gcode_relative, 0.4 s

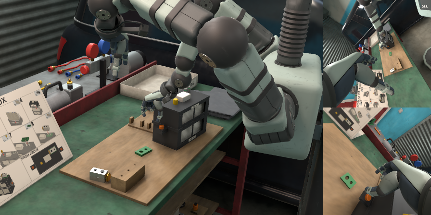R 493 -249 153, 5 -1 -100, 96 -27 5, 32, tips 13 9 104, 13 69 106, 5 36 62, -8 34 55. L 443 201 492, 0 -1 -100, -17 98 -1, 81, tips 13 10 103, 18 -89 104, 3 -89 105, -11 -90 102. Camera 63 1171 859, 24 -88 -41, -96 -29 6

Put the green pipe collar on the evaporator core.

T1 G91 G1 X13.4 Y19.9 Z-74.1 A0.2 B0.1 C-5.0 S31.7
T2 G91 G1 X0.3 Y0.0 Z-0.1
